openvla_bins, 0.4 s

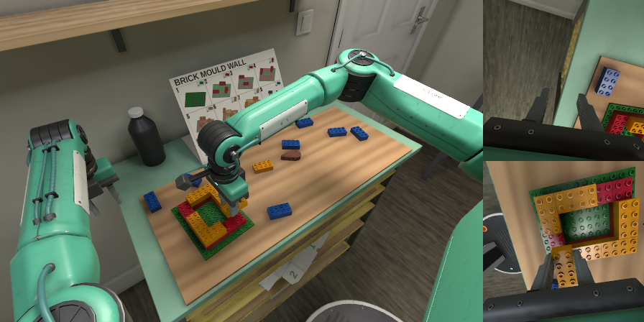R -31 115 611, 4 72 70, -60 -54 59, 30. L -342 110 609, 4 71 70, 79 -46 42, 44. Camera 600, -4 -72 -70

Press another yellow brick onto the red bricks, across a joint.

125 142 125 129 126 127 47 128 128 128 128 128 128 103
